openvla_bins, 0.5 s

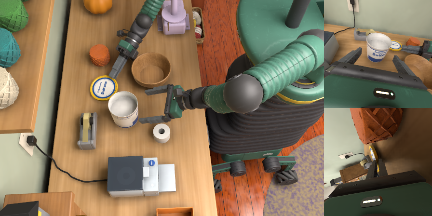R -204 -136 1413, -49 87 -1, 24 14 96, 9. L -58 -6 1244, -87 12 48, 15 -86 49, 110. Camera 1183, -1 -49 -87

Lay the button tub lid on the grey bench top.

128 129 129 128 128 128 0 128 128 128 128 128 128 255
